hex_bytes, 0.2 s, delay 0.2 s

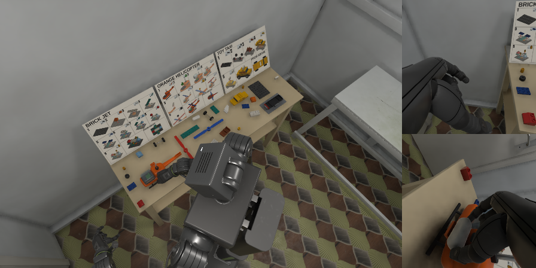R -178 1343 429, -31 88 37, -77 -1 -64, 32, tips 14 8 105, 13 68 106, 5 38 53, -9 36 47, -18 35 43. L -369 1183 130, 24 80 55, 91 1 -40, 47, tips 13 2 104, 13 -79 105, 5 -37 62, -9 -34 55, -18 -33 50. Base. Camera 1404, 2 89 46, 100 -2 0

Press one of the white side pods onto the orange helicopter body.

80F80A80D800800800CAA80080080080080080080080080080080080080080080080080080080080080069E800800800800800800800800800800800800800800800800800800
